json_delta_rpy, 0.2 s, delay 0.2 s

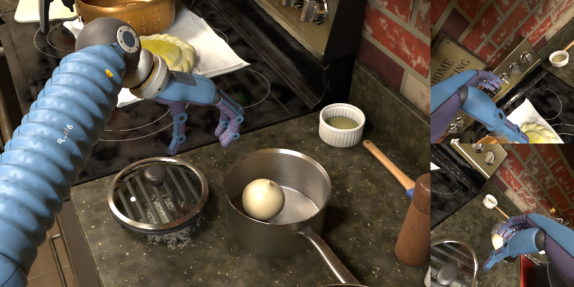R 711 -368 1076, 9 -1 -100, 99 -11 9, 68, tips 15 0 143, 23 81 142, 6 84 142, -11 82 137. L 876 -17 1242, 0 0 -100, -100 0 0, 116, tips 15 27 139, 23 -111 142, 6 -111 142, -10 -112 137. Camera 453 -1045 1688, 30 70 -65, 91 -41 -2

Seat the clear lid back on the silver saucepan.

{"right": {"position": {"x": -22.0, "y": 14.6, "z": -15.0}, "grip": 0.56, "thumb": {"thumb_x": 0.0, "thumb_y": -7.9, "thumb_z": -3.0}, "index": {"index_x": 0.0, "index_y": 3.7, "index_z": 0.1}}, "left": {"position": {"x": 0.0, "y": -0.1, "z": 0.0}}}
